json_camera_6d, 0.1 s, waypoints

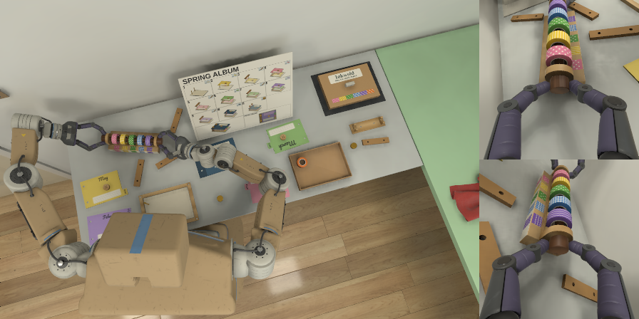R -314 -73 1261, -84 -26 49, 4 -91 -42, 25, tips 0 -21 146, 0 20 146. L -552 -87 1262, 79 11 61, -5 99 -11, 24, tips 0 21 145, 0 -19 146. Base. Camera 1264, 1 -24 -97
{"right": {"position": [-0.314, -0.073, 1.261], "rotation": [-0.548, 0.333, -0.767, 0.037, -0.907, -0.420], "gripper": 0.025, "thumb": [0.000, -0.021, 0.146], "index": [0.000, 0.020, 0.146]}, "left": {"position": [-0.552, -0.087, 1.262], "rotation": [0.615, -0.060, -0.786, -0.047, 0.993, -0.113], "gripper": 0.024, "thumb": [0.000, 0.021, 0.145], "index": [0.000, -0.019, 0.146]}, "base": [0.000, 0.000, 0.000]}

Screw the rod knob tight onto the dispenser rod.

{"right": {"position": [-0.314, -0.074, 1.261], "rotation": [-0.545, 0.262, -0.796, 0.039, -0.941, -0.337], "gripper": 0.007, "thumb": [0.000, -0.006, 0.140], "index": [0.000, -0.001, 0.137]}, "left": {"position": [-0.552, -0.086, 1.263], "rotation": [0.611, 0.013, -0.791, -0.053, 0.998, -0.025], "gripper": 0.008, "thumb": [0.000, 0.010, 0.142], "index": [0.000, -0.004, 0.140]}, "base": [0.000, 0.001, 0.000]}
